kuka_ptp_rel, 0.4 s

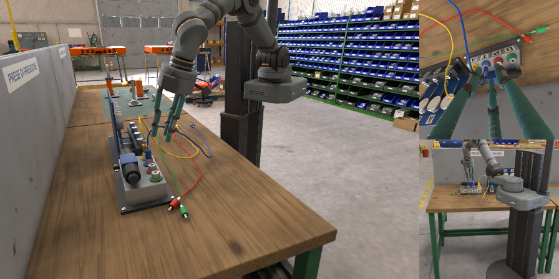R joints 73 22 42 79 -33 57 -2, -1 -638 166, -25 -18 -95, 96 -14 -23, 36. Torso joints 752. Base. Camera 553 -1135 432, -57 74 -36, 80 61 -1

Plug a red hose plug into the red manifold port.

PTP_REL {A1 0.47, A2 2.61, A3 -6.43, A4 13.43, A5 17.93, A6 -13.60, A7 3.55}
